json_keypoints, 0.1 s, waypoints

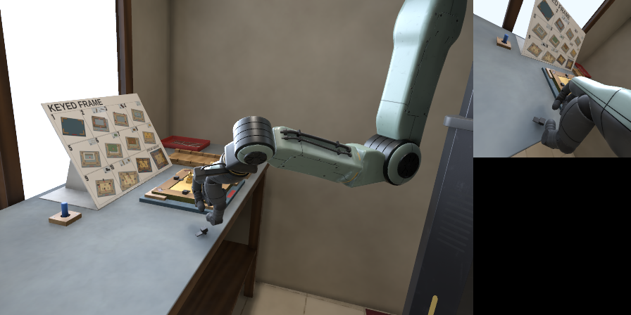R 268 407 34, 11 -2 -99, 99 3 11, 13, tips 22 33 129, 23 79 130, 8 53 89, -14 48 79. Base. Camera -340 678 374, 84 -47 -28, -47 -88 7
{"arm": {"points": [255.7, 408.9, 153.2, 251.9, 406.3, 32.2, 285.0, 407.3, 35.7], "thumb": [21.9, 33.3, 129.0], "index": [23.1, 78.9, 130.5], "middle": [8.1, 52.5, 89.3], "ring": [-13.5, 48.4, 79.2]}, "base": [0.0, 0.0, 0.000]}

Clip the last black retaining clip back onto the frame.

{"arm": {"points": [256.7, 408.5, 141.3, 251.4, 406.2, 20.3, 285.5, 407.4, 23.6], "thumb": [22.0, 33.1, 129.1], "index": [22.9, 78.6, 130.4], "middle": [7.4, 52.8, 89.0], "ring": [-13.5, 48.3, 78.7]}}
